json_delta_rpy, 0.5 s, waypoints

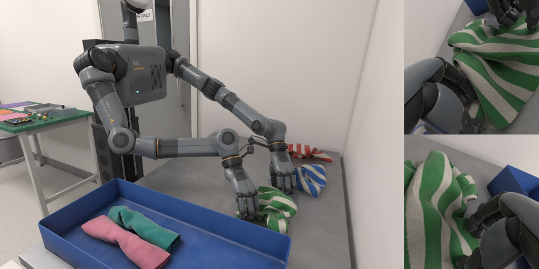R 645 -191 817, 3 -1 -100, 73 -68 2, 37, tips 17 20 123, 26 74 125, 6 74 124, -15 74 121. L 710 -27 817, 2 -1 -100, -58 81 -2, 27, tips 16 -25 124, 25 -68 125, 6 -69 125, -15 -69 121. Base. Camera 802 -756 1260, -45 83 -32, 88 48 0

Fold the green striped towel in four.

{"right": {"position": {"x": 0.4, "y": -0.2, "z": -2.1}, "rotation": {"roll": -0.1, "pitch": 0.1, "yaw": 0.0}, "grip": 0.13, "thumb": {"thumb_x": 0.8, "thumb_y": 14.3, "thumb_z": -2.3}, "index": {"index_x": -1.4, "index_y": -11.7, "index_z": -1.9}, "middle": {"middle_x": 0.0, "middle_y": -6.8, "middle_z": -0.9}, "ring": {"ring_x": 0.6, "ring_y": -9.5, "ring_z": 0.0}}, "left": {"position": {"x": 0.2, "y": -0.4, "z": -3.8}, "rotation": {"roll": -0.1, "pitch": 0.1, "yaw": 0.1}, "grip": 0.11, "thumb": {"thumb_x": 1.0, "thumb_y": -10.5, "thumb_z": -2.2}, "index": {"index_x": -0.2, "index_y": 6.5, "index_z": -1.2}, "middle": {"middle_x": 0.0, "middle_y": 4.0, "middle_z": -1.0}, "ring": {"ring_x": 0.2, "ring_y": 6.7, "ring_z": 0.0}}}
